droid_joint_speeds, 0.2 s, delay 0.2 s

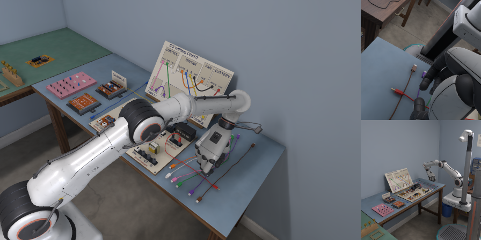R joints 15 57 50 -57 131 124, 646 -215 894, 7 -8 -99, -99 7 -8, 7, tips 24 46 155, 25 88 157, 9 62 105, -14 57 94, -30 55 84. Torso joints 502. Base. Camera 11 -449 1719, 62 42 -66, 63 -77 11

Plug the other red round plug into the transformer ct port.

[-0.05, 0.17, -0.14, -0.22, 0.05, 0.01, 0.95, 0.000, 0.000, 0.000, 0.000, 0.000, 0.000, 0.000, 0.000, 0.000, 0.000, 0.000, 0.000, 0.000, 0.000, 0.000, 0.001, 0.000, 0.000, 0.00]
